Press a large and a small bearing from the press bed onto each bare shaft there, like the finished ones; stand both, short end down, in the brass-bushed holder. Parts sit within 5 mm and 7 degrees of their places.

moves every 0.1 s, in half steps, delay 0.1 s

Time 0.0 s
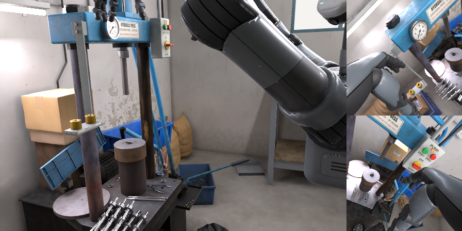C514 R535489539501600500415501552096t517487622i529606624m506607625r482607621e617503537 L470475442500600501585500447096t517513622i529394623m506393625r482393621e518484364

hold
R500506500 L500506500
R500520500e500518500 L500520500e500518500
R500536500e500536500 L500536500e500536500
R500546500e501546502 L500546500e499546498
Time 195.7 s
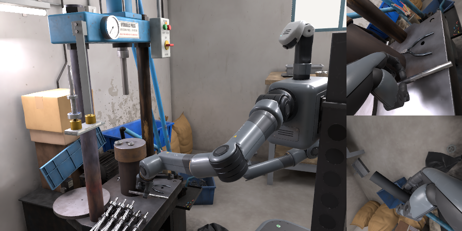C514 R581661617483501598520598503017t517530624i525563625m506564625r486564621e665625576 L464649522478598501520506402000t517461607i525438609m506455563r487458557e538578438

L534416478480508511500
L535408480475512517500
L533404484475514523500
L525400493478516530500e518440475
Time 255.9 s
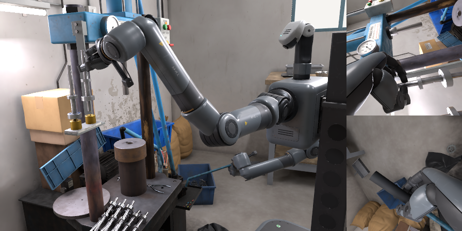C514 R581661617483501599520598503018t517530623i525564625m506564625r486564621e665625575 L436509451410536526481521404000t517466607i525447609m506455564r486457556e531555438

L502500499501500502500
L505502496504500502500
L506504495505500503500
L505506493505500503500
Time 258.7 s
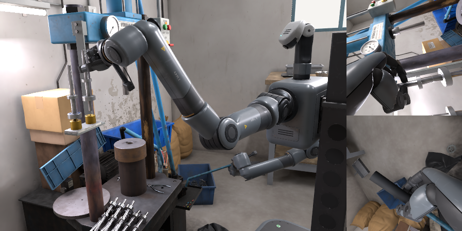C514 R581661617483501599520598503018t517530623i525564625m506564625r486564621e665625575 L437509450409532527480525405000t516466607i525447609m506455564r486457556e531558439

L500506500500500503500
L500506500
L502508499500502503500
L502508499
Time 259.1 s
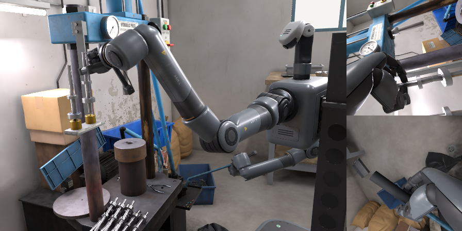C514 R581661617483501599520598503018t517530623i525564625m506564625r486564621e665625575 L437511450409530528479525405000t517466607i525447609m506455564r486457556e531561439

L501508502500500500500
L501508502
L501510502
L502510499
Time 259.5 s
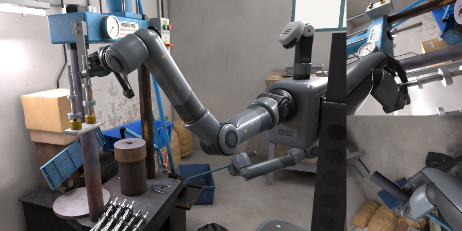C514 R581661617483501599520598503018t517530623i525564625m506564625r486564621e665625575 L437513450409530528479525405000t517466607i525446609m506455564r486457556e531563439

L502510499
L501510502
L501508502
L501508502
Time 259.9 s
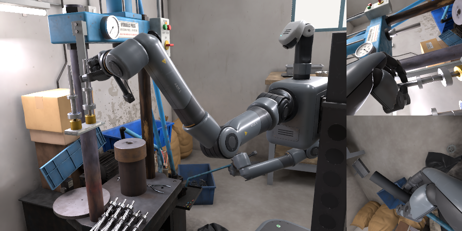C514 R581661617483501599520598503018t517530623i525564625m506564625r486564621e665625575 L437516450409530528479525405000t517466607i525447609m506455564r486457556e531565439

L503510500
L502510499
L500508500
L501506502
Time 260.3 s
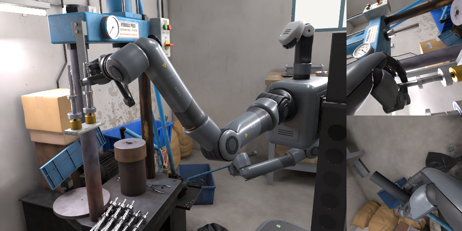C514 R581661617483501599520598503018t517530623i525564625m506564625r486564621e665625575 L437518450409530528479525405000t517466607i525447609m506455564r486457556e532567439

hold
hold
hold
L500500500
Lt504490495
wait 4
Rt500496500i500504500m500505500r500504500 Lt502493497i499506496
Rt500490500i501510500m500510500r499510500 Lt501498499i500502499
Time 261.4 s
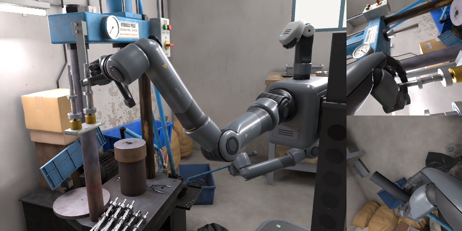C514 R581661617483501599520598503018t517530623i525564625m506564625r486564621e665625575 L437518450409530528479525405000t517466607i525446609m506455564r486457556e532567439

Rt500487500i501513500m500513500r499511500 Lt500501500i500499500
Rm500510500r499510500 Lt500502500i500498500
Rt500494500 Lt500503500i500498500
Lt500503500i500497500
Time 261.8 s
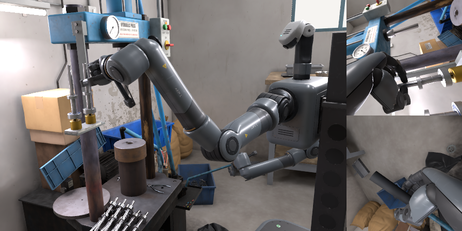C514 R581661617483501599520598503043t517517623i526577625m506577625r485576621e665625575 L437518450409530528479525405001t517467607i525445609m506455564r486457556e532567439

Lt500507501i501491500m500501504r500501503
Lt500511500i501486500m500500506r500501505
Lt501508500m500500506r500501505
Lt501503500m500500506r500501506
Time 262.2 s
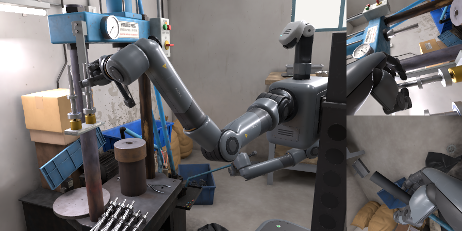C514 R581661617483501599520598503045t517516623i526577625m506578625r485578621e665625575 L437518450409530528479525405014t517476608i526434609m506456568r487458560e532567439

Lm500500505r500501505
Lm500500504r500501504
hold
L506498498r500500501
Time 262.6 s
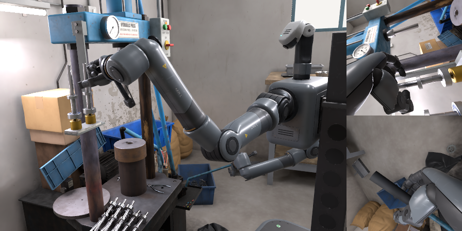C514 R581661617483501599520598503045t517516623i526577625m506578625r485578621e665625575 L437518450409530528479525405017t517477608i526430609m506456573r487460565e532567439

L516496495m500500501r500500501
L531496491
L546494487
L562492481
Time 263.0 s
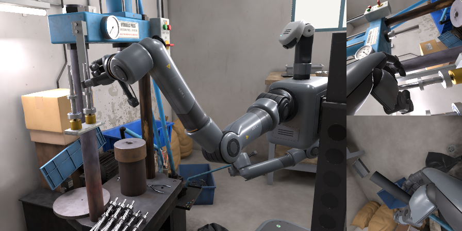C514 R581661617483501599520598503045t517516623i526577625m506578625r485578621e665625575 L441518449409530528479525405017t517477608i526430609m506456575r487460567e533569439

L573492480
R500500497 L579492477
R501500492 L572494478
R505500478 L553496483
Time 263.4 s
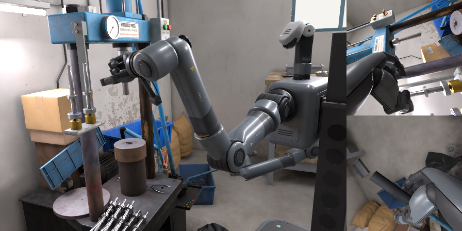C514 R581661617483501599520598503045t517516623i526577625m506578625r485578621e665625575 L456516445409530527480524405017t517477608i526430609m506456575r487460567e536575438

R506500462 L534496491
R507500448 L515498496
R510500438
R511500437
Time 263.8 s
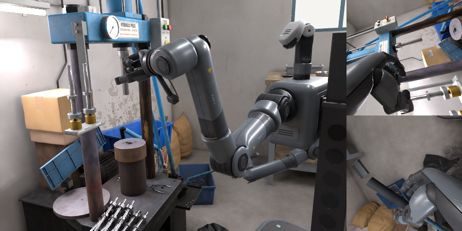C514 R583661608483501599520598503045t517516623i526577625m506578625r485578621e666625570 L464516442409530527480524405017t517477608i526430609m506456575r487460567e538577437

R510500446
R509500460
R506500475
R501500489
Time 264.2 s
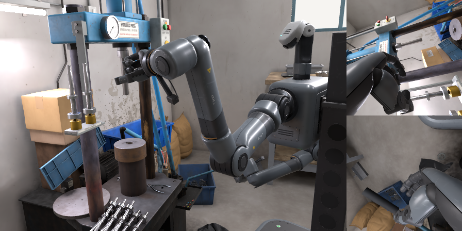C514 R585661598483501599520598503045t517516623i526577625m506578625r485578621e667625567 L464516442409530527480524405017t517477608i526430609m506456575r487460567e538577437

R500500497
hold
hold
hold
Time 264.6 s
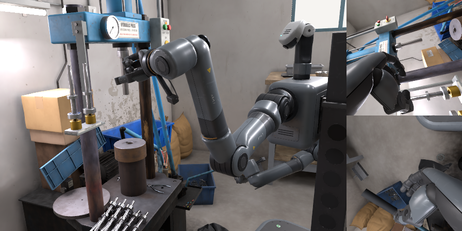C514 R585661596483501599520598503045t517516623i526577625m506578625r485578621e667625566 L464516442409530528480524405017t517477608i526430609m506456575r487460567e538577437

hold
hold
hold
hold
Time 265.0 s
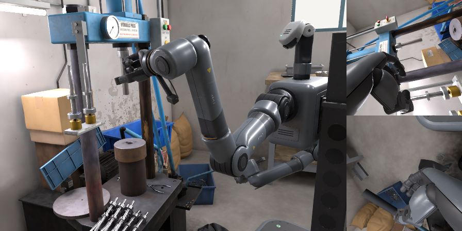C514 R585661596483501599520598503045t517516623i526577625m506578625r485578621e667625566 L464516442409530528480524405017t517477608i526430609m506456575r487460567e538577437

hold
hold
hold
hold
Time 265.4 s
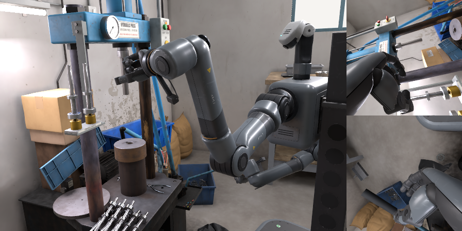C514 R585661596483501599520598503045t517516623i526577625m506578625r485578621e667625566 L464516442409530528480524405017t517477608i526430609m506456575r487460567e538577437

done
